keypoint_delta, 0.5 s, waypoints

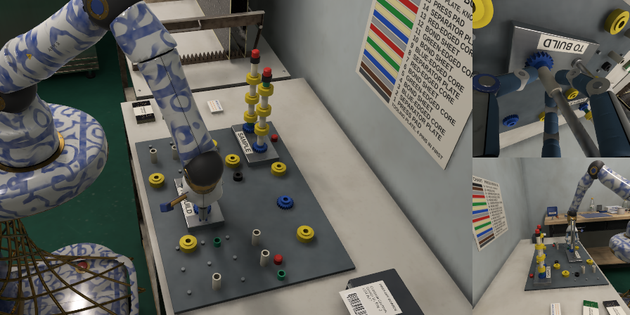R -47 826 773, -5 86 50, -9 -51 86, 24, tips 0 -27 145, 13 7 147, -16 9 147. Base. Camera 913, 3 67 74, 100 -4 0

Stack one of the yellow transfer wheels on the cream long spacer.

R501466481506527435492498520t500481501i523513499m481511499 B500500500
